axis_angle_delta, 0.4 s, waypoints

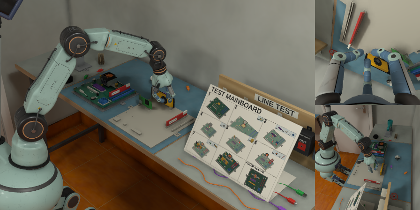R 537 -199 102, 20 -7 -98, 0 100 -7, 22, tips 0 -19 146, 16 10 146, -16 10 147. Base. Camera -658 -1385 1148, 58 61 -54, 72 -69 0

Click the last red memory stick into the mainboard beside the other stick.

position: 0.5 -5.7 -2.0; rotation: 0.31 0.95 0.01 11.6; thumb: 0.0 0.0 0.0; index: 0.0 0.0 0.0; middle: 0.0 0.0 0.0
base: 0.0 0.0 0.0
